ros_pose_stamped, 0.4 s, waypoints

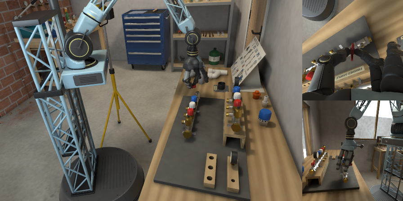R 652 -25 155, 1 1 -100, 84 55 1, 9, tips 0 -18 176, 30 107 171, 0 14 178, -30 98 175. Base. Camera 303 -1137 733, 8 86 -51, 99 -13 -7
pose: {position: {x: 0.6522, y: -0.0254, z: 0.1553}, orientation: {x: 0.477, y: 0.879, z: 0.006, w: 0.001}}
gripper: {position: 0.0088}
thumb: {thumb_x: 0.0000, thumb_y: -0.0180, thumb_z: 0.1755}
index: {index_x: 0.0303, index_y: 0.1066, index_z: 0.1711}
middle: {middle_x: 0.0000, middle_y: 0.0141, middle_z: 0.1780}
ring: {ring_x: -0.0303, ring_y: 0.0984, ring_z: 0.1747}
base: {forward: 0.0000, left: 0.0000, turn_left: 0.000}

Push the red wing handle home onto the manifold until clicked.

pose: {position: {x: 0.6878, y: -0.0084, z: 0.1460}, orientation: {x: 0.768, y: 0.640, z: 0.008, w: 0.007}}
gripper: {position: 0.0000}
thumb: {thumb_x: 0.0000, thumb_y: -0.0102, thumb_z: 0.1724}
index: {index_x: 0.0303, index_y: 0.1073, index_z: 0.1707}
middle: {middle_x: 0.0000, middle_y: 0.0007, middle_z: 0.1724}
ring: {ring_x: -0.0303, ring_y: 0.0944, ring_z: 0.1766}
base: {forward: -0.0001, left: 0.0000, turn_left: 0.000}
